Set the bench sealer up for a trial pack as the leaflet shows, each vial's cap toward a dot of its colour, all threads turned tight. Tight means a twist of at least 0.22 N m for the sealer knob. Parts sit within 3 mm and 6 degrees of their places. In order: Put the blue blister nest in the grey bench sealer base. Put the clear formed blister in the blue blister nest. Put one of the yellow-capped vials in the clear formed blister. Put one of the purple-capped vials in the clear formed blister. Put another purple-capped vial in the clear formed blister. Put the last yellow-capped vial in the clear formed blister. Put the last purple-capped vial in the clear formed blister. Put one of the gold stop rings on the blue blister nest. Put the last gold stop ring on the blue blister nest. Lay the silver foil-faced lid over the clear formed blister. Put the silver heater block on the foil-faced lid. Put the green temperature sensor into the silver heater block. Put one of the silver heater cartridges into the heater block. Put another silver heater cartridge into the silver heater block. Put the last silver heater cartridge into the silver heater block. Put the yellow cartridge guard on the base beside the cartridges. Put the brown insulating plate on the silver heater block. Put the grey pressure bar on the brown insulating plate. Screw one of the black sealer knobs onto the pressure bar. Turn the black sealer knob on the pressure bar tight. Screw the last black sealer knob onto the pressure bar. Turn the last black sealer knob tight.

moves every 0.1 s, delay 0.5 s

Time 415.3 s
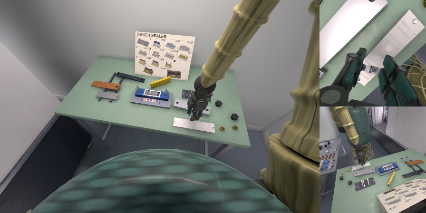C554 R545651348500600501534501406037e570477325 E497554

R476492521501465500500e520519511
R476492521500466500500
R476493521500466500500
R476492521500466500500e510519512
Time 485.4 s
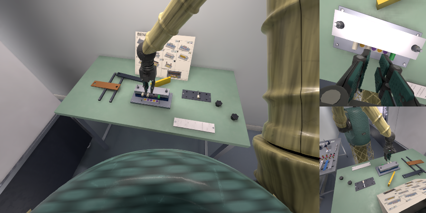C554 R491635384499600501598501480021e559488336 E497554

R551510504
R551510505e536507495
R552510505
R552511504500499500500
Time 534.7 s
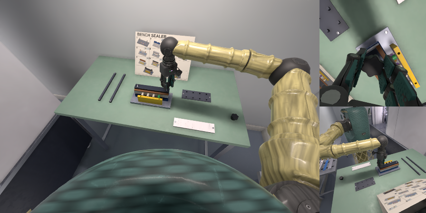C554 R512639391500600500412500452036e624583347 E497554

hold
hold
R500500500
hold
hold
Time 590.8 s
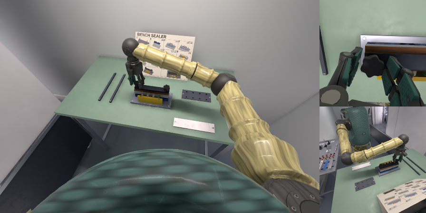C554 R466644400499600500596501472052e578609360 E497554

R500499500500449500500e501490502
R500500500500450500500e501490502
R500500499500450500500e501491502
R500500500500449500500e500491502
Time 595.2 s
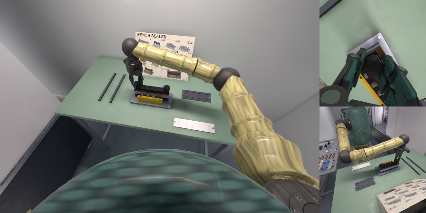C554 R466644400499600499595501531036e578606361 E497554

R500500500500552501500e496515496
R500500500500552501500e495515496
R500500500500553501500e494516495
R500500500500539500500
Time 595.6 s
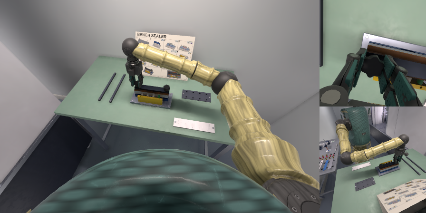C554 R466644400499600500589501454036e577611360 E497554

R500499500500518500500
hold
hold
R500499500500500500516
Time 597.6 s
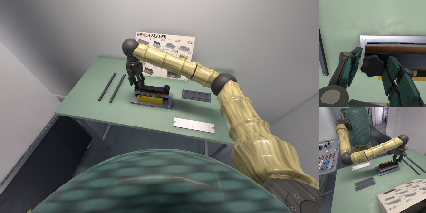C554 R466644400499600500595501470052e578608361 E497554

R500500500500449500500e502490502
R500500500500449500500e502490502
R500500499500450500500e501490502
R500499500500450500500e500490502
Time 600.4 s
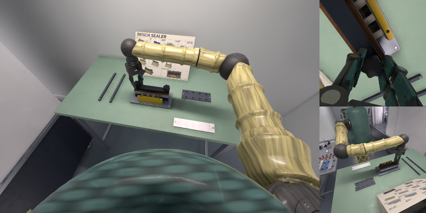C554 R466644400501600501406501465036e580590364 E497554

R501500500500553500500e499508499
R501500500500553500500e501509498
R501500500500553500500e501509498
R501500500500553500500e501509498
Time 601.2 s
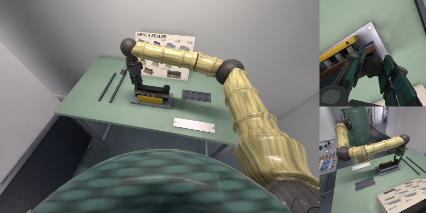C554 R466644400501600499466501594036e579596363 E497554

R501500499500553500500e501511497
R501500499500553500500e501511497
R501500498500553501500e500513497
R501500498500553501500e500513497
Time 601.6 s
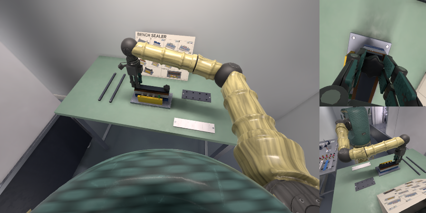C554 R466644400500600499543501590036e579601362 E497554

R501500498499552501500e499512497
R500500499499552501500e497512497
R500500499499553501500e497514496
R500500499500553501500e496515496
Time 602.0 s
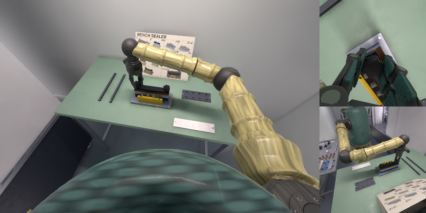C554 R466644400499600499594501533036e578606361 E497554

R500500499500553500500e496515496
R500500499500552500500e495515496
R500500499500552501500e494517495
R500500500500541501500
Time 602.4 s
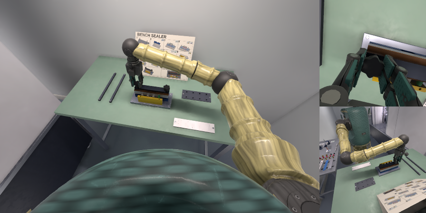C554 R466644400499600500590501456036e577611360 E497554

R499500500500520500500
R499500500500505500500
hold
hold
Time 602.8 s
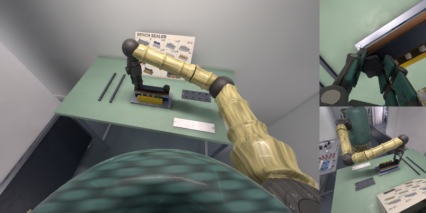C554 R466644400499600501532501405036e575617358 E497554

R500500500500500500516
hold
hold
hold
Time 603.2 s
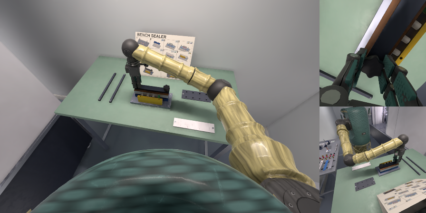C554 R466644400499600501504501400036e574618358 E497554

R499499500500488500500e501497501
R499499500500467500500e504492502
R500500500500452500500e506487504
R500500499500447500500e507486504
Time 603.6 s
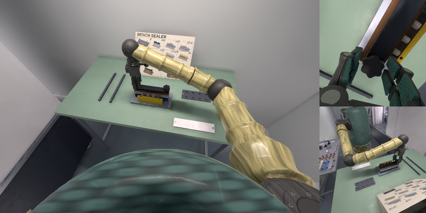C554 R466644400499600501504501400052e575618358 E497554

R500500499500447500500e506485504
R500499500500448500500e505486503
R500500500500448500500e504488503
R500499500500448500500e503488503
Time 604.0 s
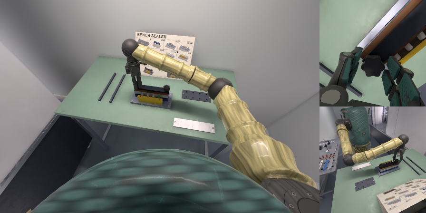C554 R466644400499600501545501411052e576615359 E497554

R500500500500447500500e502488503
R500499500500447500500e502488503
R500500499500448500500e501488503
R500500499500448500500e500488503
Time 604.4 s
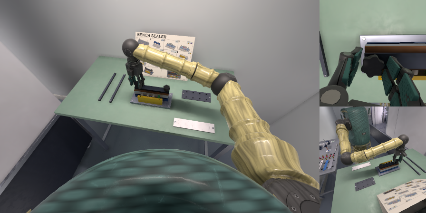C554 R466644400499600500595501469052e578609360 E497554

R500499500500447500500e501490502
R500499500500447500500e501490502
R500500500500448500500e501490502
R500500500500448500500e500491502
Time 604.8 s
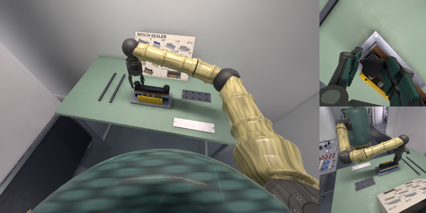C554 R466644400499600499589501546052e579604362 E497554

R500499500500447500500e500490502
R499500499500447500500e500490502
R500500500500448500500e499491502
R500500500500447500500e502492501
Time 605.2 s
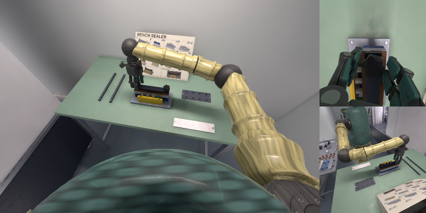C554 R466644400500600498529501596052e579599363 E497554

R500499500500447500500e502491501
R500499499500448500500e501492501
R500499500500448500500e501492501
R499500500500447500500e501492501
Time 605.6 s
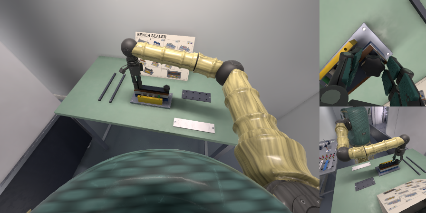C554 R466644400502600499452502588052e579595364 E497554

R499500500500448500500e501492501
R500500500500449500500e503495500
R500499500500453501500
R500499500500470501500e502497500
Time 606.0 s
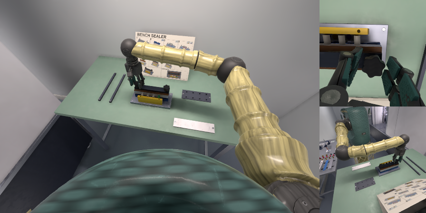C554 R466644400502600500404502528052e579592364 E497554

hold
hold
hold
R500500499500500500477
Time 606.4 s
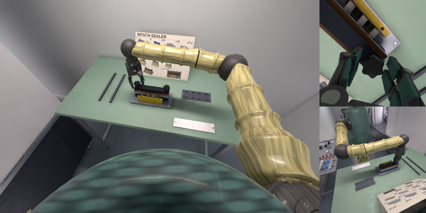C554 R466644400501600501411501454052e580588364 E497554

hold
hold
hold
R500500501500504499500
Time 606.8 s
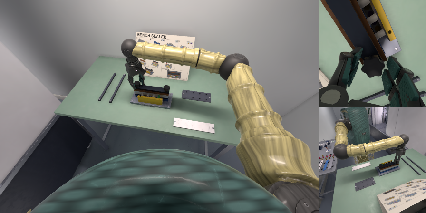C554 R466644400501600501416501446052e581589364 E497554

R500500501500522499492e498503500
R500500501500541500500e498505500
R500500501500550500500e498504500
R500500501500552500500e499507499
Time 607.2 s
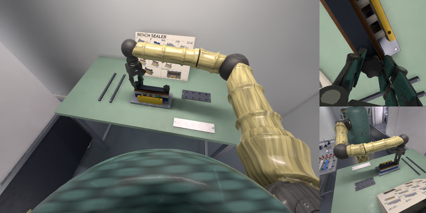C554 R466644400500600501416501446036e581589364 E497554

R500500501500553500500e498509499
R501500501500553500500e499508499
R501500500500553500500e500507499
R501500500500553500500e499508499
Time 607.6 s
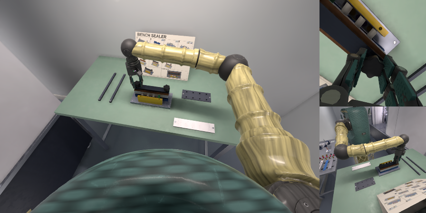C554 R466644400501600501400501493036e580590364 E497554

R501500500500553500500e498509499
R501500500500553500500e500510498
R501500500500552500500e501509498
R502500500500552500500e501509498
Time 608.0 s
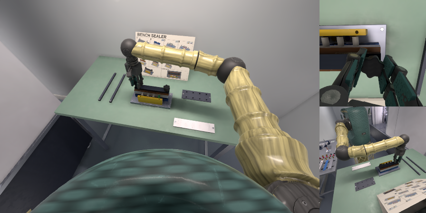C554 R466644400501600500425501566036e579593364 E497554

R502500499499553500500e501510498
R502500499499553500500e501509498
R502500499499553500500e502511497
R501500499499553500500e500512497
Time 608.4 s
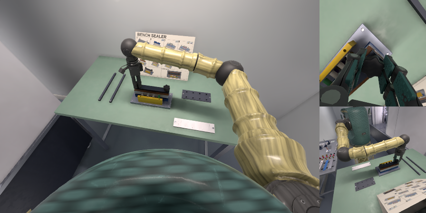C554 R466645400501600499493501600036e579597363 E497554

R501500498499552500500e500513497
R501500498500552500500e500513497
R501500498500553501500e500512497
R501500498500552501500
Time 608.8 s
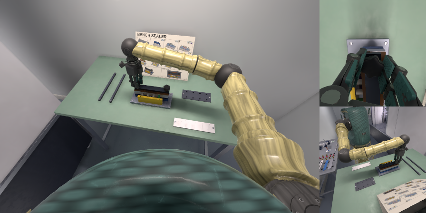C554 R466644400500600499565501576036e579601362 E497554

R500500498499548501500e507482503
R500500498499544501500e507474505
R500500498500539501500
R500500498500533500500e502503499
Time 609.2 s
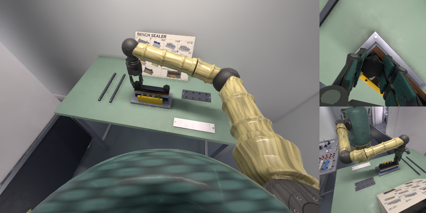C554 R466644400499600500600501508036e578606361 E497554

R500500498500527500500
R499500499500522501500
R499500499500517501500e500504499
R499500499500512501500
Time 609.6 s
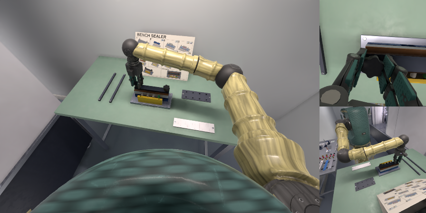C554 R466645401499600500584501445036e580599362 E497554

R499500499500507501500
hold
hold
R499500499500502500516
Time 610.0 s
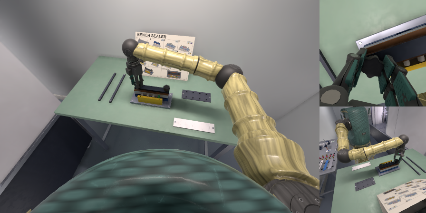C554 R466645401499600501562501422036e580601362 E497554

hold
R500500499500501501500
hold
R500497500
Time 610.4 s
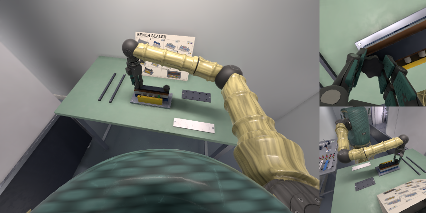C554 R466645400499600501558501419036e580601362 E497554

R499488500
R499478499e500476505
R500466498e502466506
R501458495e503464505
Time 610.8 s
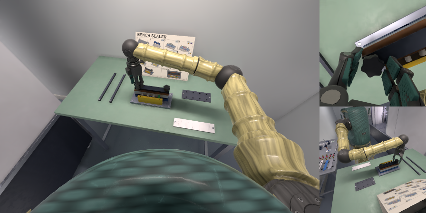C554 R466645400498600501557502418052e580601362 E497554

R503455488e505457504
R503456484e507462502
R503460483
R503467484
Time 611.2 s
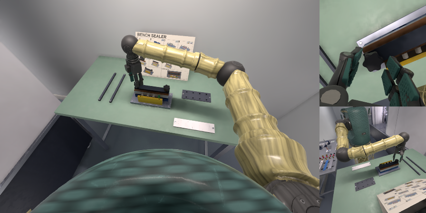C554 R466636400498600501557502418052e581593363 E497554

R503476488
R502484493
R500493496
Re500482500
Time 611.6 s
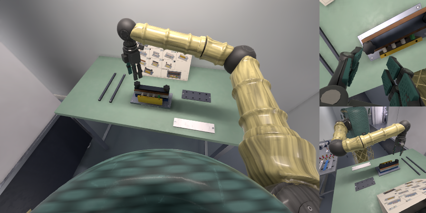C554 R467617394498600501557502418052e583578365 E497554

R500500500e502483499
Re502488499
hold
hold
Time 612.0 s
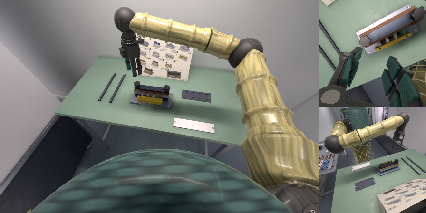C554 R468610390498600501557502418052e585573364 E497554

hold
hold
hold
hold
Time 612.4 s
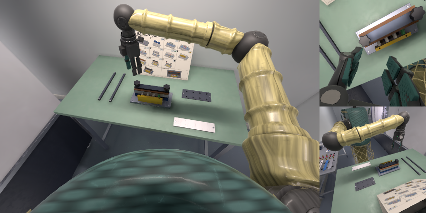C554 R468608390498600501557502418052e585567364 E497554

hold
hold
hold
hold
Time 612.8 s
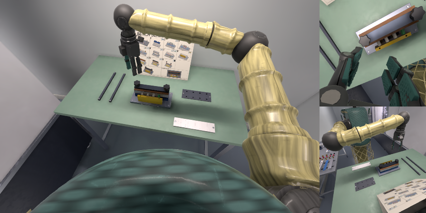C554 R468608390498600501557502418052e585567364 E497554

hold
hold
hold
hold
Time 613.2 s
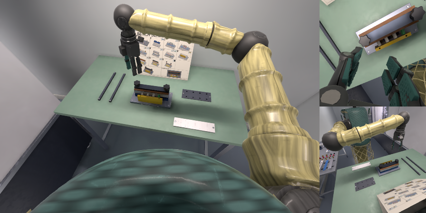C554 R468608390498600501557502418052e585567364 E497554

done
